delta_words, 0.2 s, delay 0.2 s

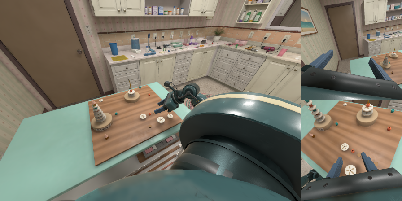R 44 403 417, -65 73 24, 34 0 94, 58. L -479 46 -111, -38 7 92, 87 38 33, 110. Base. Head -43 40. Camera 1362, 0 64 77, 100 0 0

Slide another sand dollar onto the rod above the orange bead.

R right 30 down 28 near 31 ccw 3 tipleft 2 L right 0 B500500500
